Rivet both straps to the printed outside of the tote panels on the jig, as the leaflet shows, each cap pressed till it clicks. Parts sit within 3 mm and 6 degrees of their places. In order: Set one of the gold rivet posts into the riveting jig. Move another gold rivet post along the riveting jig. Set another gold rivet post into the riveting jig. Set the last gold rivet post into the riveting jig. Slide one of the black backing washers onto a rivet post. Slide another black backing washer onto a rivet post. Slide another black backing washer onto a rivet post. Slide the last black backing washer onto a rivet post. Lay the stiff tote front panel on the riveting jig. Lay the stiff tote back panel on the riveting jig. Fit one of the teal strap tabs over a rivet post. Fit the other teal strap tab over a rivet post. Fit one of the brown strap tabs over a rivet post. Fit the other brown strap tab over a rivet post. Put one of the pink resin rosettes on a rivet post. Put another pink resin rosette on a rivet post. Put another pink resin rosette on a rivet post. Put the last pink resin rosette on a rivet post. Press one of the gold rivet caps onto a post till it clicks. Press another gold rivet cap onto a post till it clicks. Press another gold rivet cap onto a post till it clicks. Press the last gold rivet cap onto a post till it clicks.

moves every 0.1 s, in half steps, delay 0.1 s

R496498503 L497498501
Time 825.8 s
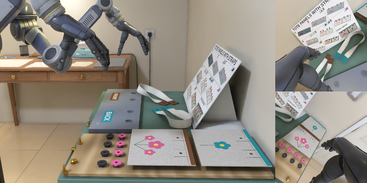C517 R462540440500600500600500504096t515488623i521606624m504606625r487607622l472604602e384540413 L494554562500600500400500496096t515512623i521394624m504394625r487393622l472396602e418555540

L498498504
L499494506499500497500
R499498502 L503490513497498496500e509502509
L505482521496496494500e514504516
L507476526496496491500e519504521
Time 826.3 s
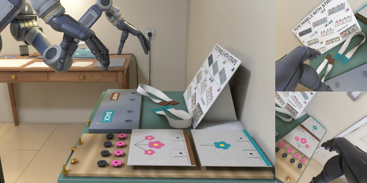C517 R462540440500600500600500504096t515488623i521606624m504606625r487607622l472604602e384540413 L494552563501600499400501495096t515512623i521394624m504394625r487393622l472396602e419555541

L509470531493496487500e522504527
L510462538492494485500e528504534
L509456545493494483500e530504539
L509452549494496481500e533504546
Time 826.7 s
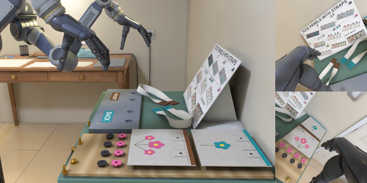C517 R463540440500600500600500504096t515488623i521606624m504606625r487607622l472604602e384540413 L497547569509600496401508492096t515512623i521394624m504394625r487393622l472396602e424556547

L505448552495496479500e533510555
L502444555496496478500e534510562
L496442556498498477500e531508567
L490442555501500476500e530508575
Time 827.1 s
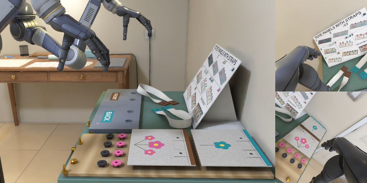C517 R463540440500600500600500504096t515488623i521606624m504606625r487607622l472604602e384540413 L500534581526596492404525488096t515512623i521394624m504394625r487393622l472396602e431557559

L485444553501502476500e526510582
L480448548504502478500e522510587
L476454544507504481500e516508593
L471466541510506485500e509510598
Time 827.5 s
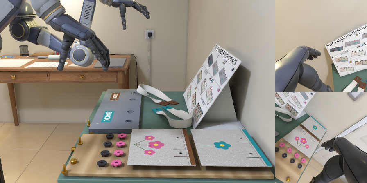C517 R463540440500600500600500504096t515488623i521606624m504606625r487607622l472604602e384540413 L497521592543590495410542489096t515512623i521394624m504394625r487393622l472396602e437559577

L468478542514508489500e501510601
L468494542517508493500e490514600
L470510547519504498500e480516604
L472524555518502504500e470518606
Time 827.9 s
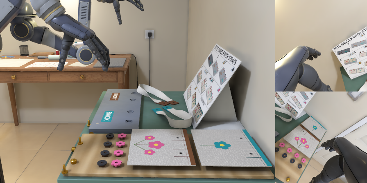C517 R462540440500600500600500504096t515488623i521606624m504606625r487607622l472604602e384540413 L491516601551586502414551499096t515512623i521394624m504394625r487393622l472396602e437561599

L475536564516500508500e460518598
L476546571516498513500e450522591
L474556574514498516500e441522587
L469560576510496516500e436522580
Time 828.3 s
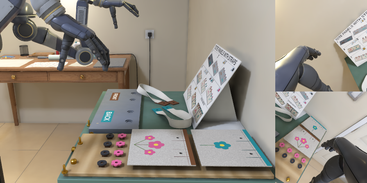C517 R463540440500600500600500504096t515488623i521606624m504606625r487607622l472604602e384540413 L486524615545588515411545506096t515512623i521394624m504394625r487393622l472396602e428565621

L465562574507496517500e429524572
L460564572506496519500e424522563
L454564566504496520500e421518555
L450564560499496520500e421518546
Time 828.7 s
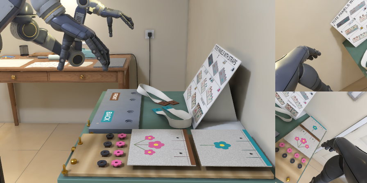C517 R463540440500600500600500504096t515488623i521606624m504606625r487607622l472604602e384540413 L479537630534591521406534506096t515512623i521394624m504394625r487393622l472396602e412571638

L449564553496496518500e421518537
L447560547494496517500e423516529
L446558540492498516500e427514522
L445554533490498515500e429514516
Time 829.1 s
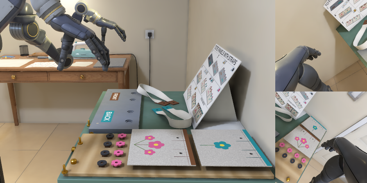C517 R462540440500600500600500504096t515488623i521606624m504606625r487607622l472604602e384540413 L466554644519596521402519502096t515512623i521394624m504394625r487393622l472396602e394575646

L446550527491496513500e433512509
L449544522489498513500e437510505
L454542517488498510500e444510501
L457536514489496508500e450510497
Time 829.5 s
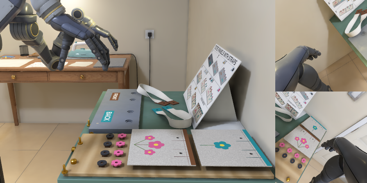C517 R462540440500600500600500504096t515488623i521606624m504606625r487607622l472604602e384540413 L454565649508599513400508500096t515512623i521394624m504394625r487393622l472396602e378578648

L460530509489498508500e455508496
L464526505490498506500e460506496
L471522504491498504500e467506495
L476518504492498503500e474504494
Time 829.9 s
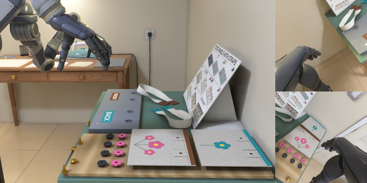C517 R462540440500600500600500504096t515488623i521606624m504606625r487607622l472604602e384540413 L445573651502600505400503497096t515512623i521394624m504394625r487393622l472396602e368580647

L479514503494500504500e480504495
L484510501496500503500e486502497
L491506500e492500498
L496502500
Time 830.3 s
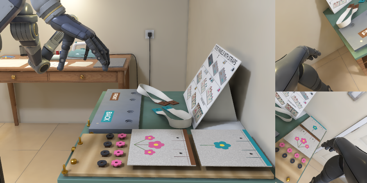C517 R462540440500600500600500504096t515488623i521606624m504606625r487607622l472604602e384540413 L441576651500600501400500496096t515512623i521394624m504394625r487393622l472396602e363581646

hold
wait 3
L496498500
hold
hold
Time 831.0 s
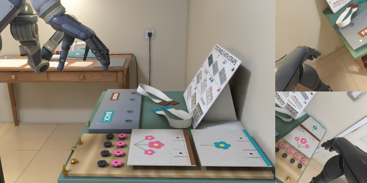C517 R463540440500600500600500504096t515488623i521606624m504606625r487607622l472604602e384540413 L440577651500600501400500496096t515512623i521394624m504394625r487393622l472396602e362581645

hold
B503496498
B511486492
B520474486
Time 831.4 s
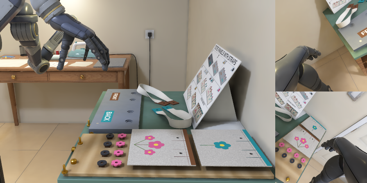C517 R462540439500600500600500503096t515488623i521606624m504606625r487607622l472604602e385540412 L441577650500600500400500497096t515512623i521394624m504394625r487393622l472396602e363581645

B526464481
B529460479
L500498496500500500500 B527462480
L496498504 B522470484
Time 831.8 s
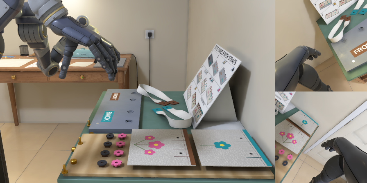C517 R470541416499600500600501497096t515488623i521606624m504606625r487607622l472604602e389540397 L461576628500600501400500503096t515512623i521394624m504394625r487393622l472396602e380581630

B513482490
hold
hold
hold
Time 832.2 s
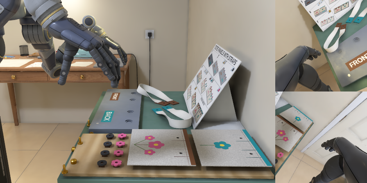C517 R471540407500600500600500495096t515488623i521606624m504606625r487607622l472604602e391540387 L468576619500600501400500505096t515512623i521394624m504394625r487393622l472396602e389581620

hold
hold
hold
hold
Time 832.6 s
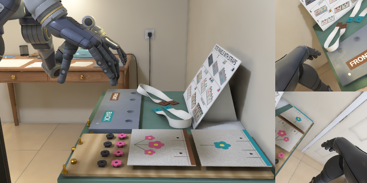C517 R471540407500600500600500495096t515488623i521606624m504606625r487607622l472604602e391540387 L468576620500600500400500505096t515512623i521394624m504394625r487393622l472396602e389581621

hold
hold
hold
hold
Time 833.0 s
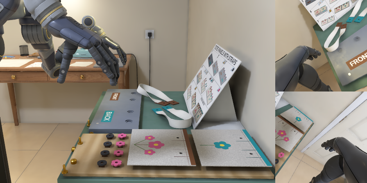C517 R471540408500600500600500495096t515488623i521606624m504606625r487607622l472604602e391540387 L467576620500600500400500505096t515512623i521394624m504394625r487393622l472396602e389581621

Li499500500m500513500r500505501
Li497500500m500539491r500528499l501515506
Li495500500m501556468r501560477l505546502
Li495500500m502545454r502557452l507562477
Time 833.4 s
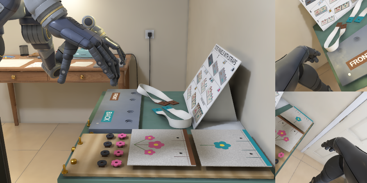C517 R471540407500600500600500495096t515488623i521606624m504606625r487607622l472604602e391540387 L467576620500600500400500505088t515512623i519394624m504423620r487414622l473406607e389581621

Lm502521461r505531448l506545454
Lr502506469l504516459
Lr500500490l501501481
Lr500500498l501500497
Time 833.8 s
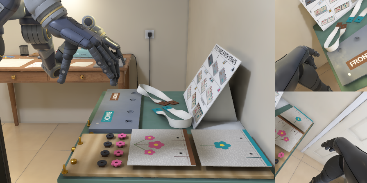C517 R471540407500600500600500495096t515488623i521606624m504606625r487607622l472604602e391540387 L467576620500600500400500505072t515512623i515395624m506456575r490459567l478461563e389581621

Ll501500498
Lr500500499l500499497
L498500499500502500500t500495502i500510502
L502502496501510498500
L505504494504518497500i500509501
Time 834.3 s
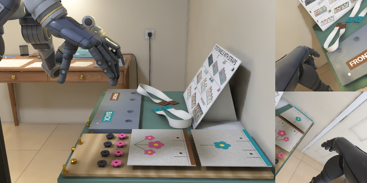C517 R471540407500600500600500495096t515488623i521606624m504606625r487607622l472604602e391540387 L468576620500600500400500507066t515510624i515401625m506456575r490460566l479461560e389581621

L509506491504526496500t500494500i500505500
L510508489504530496500i500504500
L511510487504530496500t500496500i500504500
L511508487504530496500t500495500i500505500
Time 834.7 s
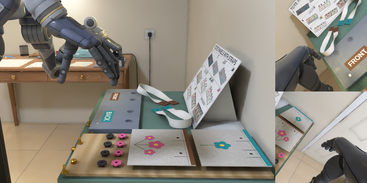C517 R471540407500600500600500495096t515488623i521606624m504606625r487607622l472604602e391540387 L470578617504600503404502527055t515503624i515408626m506456575r490460566l479461560e390581620

L510508489504530496500t500494500i500504500
L510508489504530496500i500505500
L510508489504530496500t500495500i500505500
L510508489504530496500t500495500i500505500
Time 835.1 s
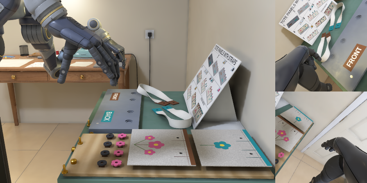C517 R471540407500600500600500495096t515488623i521606624m504606625r487607622l472604602e391540387 L473580615508600506413504549046t515497624i515414625m506456575r490460566l479461560e392582620

L510508489504530496500t500495500i500505500e505492507
L512508490504530496500t500495500i500505500
L509508491504530496500t500496500i500505500
L510508489504530496500t500496500i500505500
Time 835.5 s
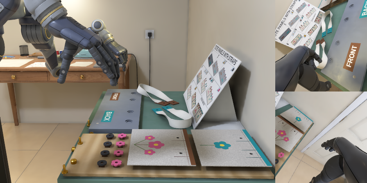C517 R471540407500600500600500495096t515488623i521606624m504606625r487607622l472604602e391540387 L476582613512599507427504568037t515491624i515421626m506456575r490460566l479461560e394580621

L510508489504530496500t500496500i500505500
L510508489505530494500t500496500i500505500
L510508489504530496500t500496500i500505500
L509508491504530496500t500496500i500505500
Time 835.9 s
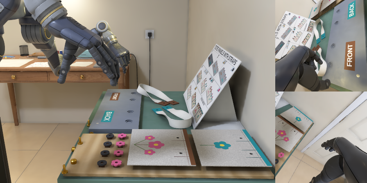C517 R471540407500600500600500495096t515488623i521606624m504606625r487607622l472604602e391540387 L479584610518598507445504583029t515486624i515427626m506457575r490460566l479461560e397579622

L512510490504530496500t500495500i500506500
L512516490506530496500t500495500i500506500
L514524489504530496500t500495500i500506500
L517536493504526496500t500495500i500506500e513498500
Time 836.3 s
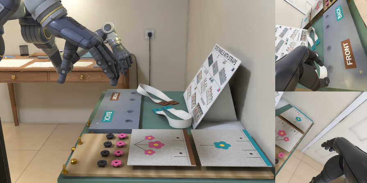C517 R471540407500600500600500495096t515488623i521606624m504606625r487607622l472604602e391540387 L482587608522597507463502593021t515481624i515433626m506457575r490460566l479461560e401577623

L520560496504520497500t499495500i500506500e508506493
L520572501501512498500t499495500i500506500e505516485
L517564502501504498500t500495500i501506500e503516486
L510546503t500495500i501506500
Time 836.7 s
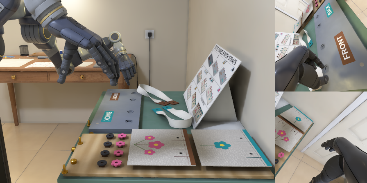C517 R471540407500600500600500495096t515488623i521606624m504606625r487607622l472604602e391540387 L487601607525597505479500598011t515475624i516441626m506457575r490460566l479461560e403579621

L504522502t500495500i501506500
L500504500t500495500i501506499
Lt500495500
Lt500494500
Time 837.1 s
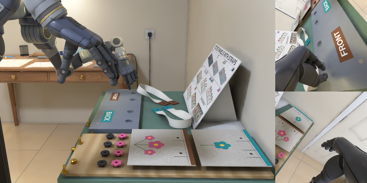C517 R471540407500600500600500495096t515488623i521606624m504606625r487607622l472604602e391540387 L488605607525597506479500598001t515468625i517449625m506457575r490460566l479461560e403581620

L502502501t500494500
L513512502t500494500
L527516504t500494500
L541510507t500494499
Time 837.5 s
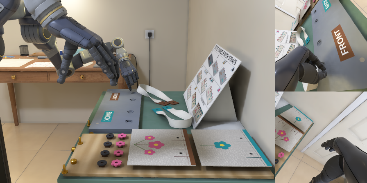C517 R471540407500600500600500495096t515488623i521606624m504606625r487607622l472604602e391540387 L490607608525597505479500598000t515462625i517449625m506457575r490460566l479461560e404581620

L550502507500502500500t501493497i501506498m500500499
L555498507500504500500t501495498i501506498m500500497r500500497l500500497
L555500505501504498500t501495498i501507498
L554506504501506498500t502482494i503518493m500500497r500500497
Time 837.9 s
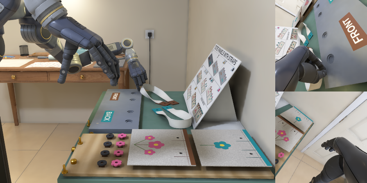C517 R471540407500600500600500495096t515488623i521606624m504606625r487607622l472604602e391540387 L502608609525597505481500598000t515460624i517449625m506456573r490460564l478461558e414576621

L547514504501508498500t503471487i505528485m500500497r500500497l501499498
L539518502501508498500t504467484i506531482m500500497r500500497l501499498
L524516501500508500500t505466483i506531481m500500497r500500497l501499498
L496504500i506530482m500500497r500500497l500500498
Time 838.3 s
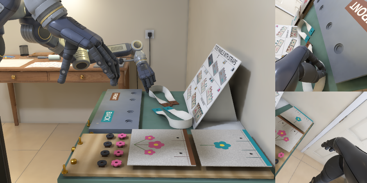C517 R471540407500600500600500495096t515488623i521606624m504606625r487607622l472604602e391540387 L512612610525597503487500599000t512459624i518452625m506456569r490460561l479460555e425571620

L469492500m500500497l500500498e472510511
L455482500t508468484m500500497r500499498l500500498e460512513
L458470499m500500497l500499498
L474454498m500499498r499499498
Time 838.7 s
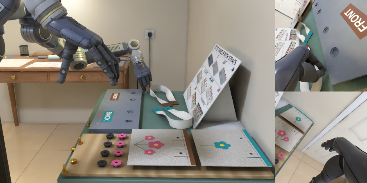C517 R471540408500600500600500495096t515488623i521606624m504606625r487607622l472604602e390540387 L506609610526597503488500599000t510457624i518452624m507456565r490459558l479460553e421572621

L487444498t505494499i501503499m500499498r499499499l500499499
L496450500t505497499i501501500m500499500r499498499
L497466501t504498499i500499500m500500503r500499502l500501502
L498482499m500501505r500501504l501501503
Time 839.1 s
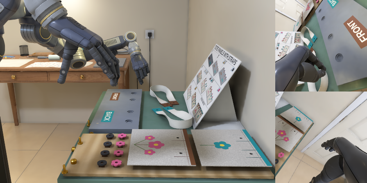C517 R471540407500600500600500495096t515488623i521606624m504606625r487607622l472604602e391540387 L504599610525597503487500599000t512459624i518450625m507455563r490458557l478458551e419570623

Lt502498499i500499500m500501506r500502505l501502504
Lt502498499m500501505r500501505l501501504
Lt502497499m500500504l500501503
Lt502496499i500499500r500500502l500500502
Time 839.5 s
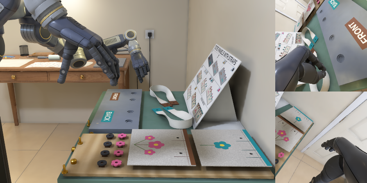C517 R471540407500600500600500495096t515488623i521606624m504606625r487607622l472604602e390540387 L504598609525597503488500599000t512461624i518451625m506457570r490459563l479461557e420569623

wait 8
Lt501497499i500498501
hold
hold
Lt502495498i501501499m500500499r500500499l500500499
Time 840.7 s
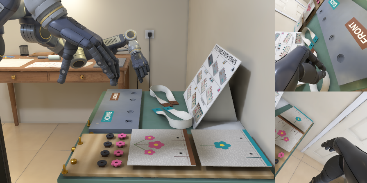C517 R471540407500600500600500495096t515488623i521606624m504606625r487607622l472604602e390540387 L504598609525597503488500599000t512461624i518450625m506456572r490459564l478461558e420569623

Rm500499500 Lm500500498r500500498l500500498
Ri498500500m500488501r500494501l500499500 Li500501499m500500497r500500498
Ri496500500m500457488r500467498l502482507 Lt502496499
Ri495500500m501443464r502439474l505451500
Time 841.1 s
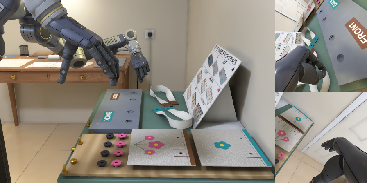C517 R471540407500600500600500495096t515488623i521606624m504603626r487605622l472604602e390540387 L504598609525597503488500599000t512460623i519451625m507456570r490459562l478461556e420569623

Rm502458455r502446453l507438474 Lt501496499r500499499l501499499
Ri498500500m502482467r504472453l505458454 Li500499500
Rm501496486r502494474l503485462
Rm500498493r500499492l500501483
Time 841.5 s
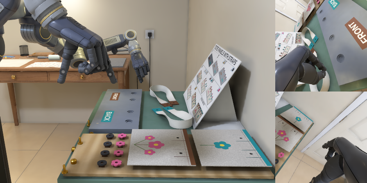C517 R471540407500600500600500495072t515488623i516604624m506545582r490541578l478538579e390540387 L504598609525597503488500599000t512461624i519452625m507456569r490459561l479460555e420569623

Rr500500495l501501494 Li500498500
Rm500500497l501501496
Rr500500498l501500498 Lt501496499
R495502502500498500500t500505501i500495501r500500499l500500499 L496492500
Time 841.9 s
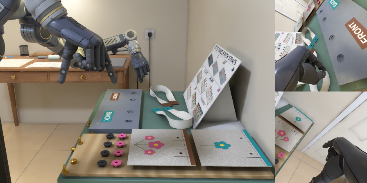C517 R471540407500600500600500495072t515488623i515606624m506543575r490540567l479539560e390540387 L504598609525597503488500599000t512461624i519452625m507456569r490458561l479460555e420569623

R490508506500490500500t500512502i500489502 L491472500
R483516512501482498500t500513501i500488501 L481452502498494499500
R474526516501474498500t500512500i500487500 L469446505497482501500t501497498l500501501e474494516
R469532522501468498500t500510500i500489500 L463454506496472504500
